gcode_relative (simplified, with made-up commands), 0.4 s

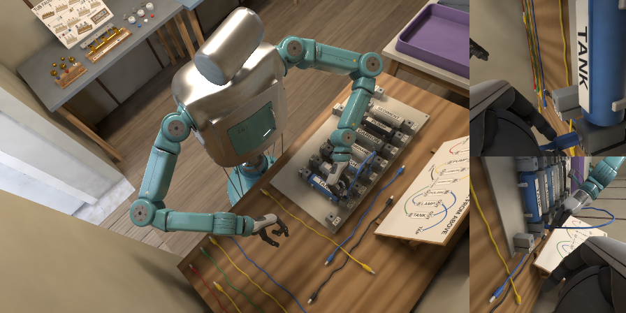R 501 -161 183, 70 12 -71, -17 99 0, 18, tips 15 24 124, 15 71 126, 7 44 74. L 503 143 100, 80 3 -60, -4 100 0, 7, tips 15 -32 124, 16 -63 126, 7 -45 62. Base. Camera 674 -234 1147, -49 11 -87, 54 82 -20

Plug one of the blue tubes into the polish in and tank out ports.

T2 G91 G1 X0.5 Y-0.2 Z4.7 A0.1 B2.1 C0.1 S8.3
T2 M100 (thumb) 0.2 1.0 0.1
T2 M100 (middle) 0.0 2.0 4.8
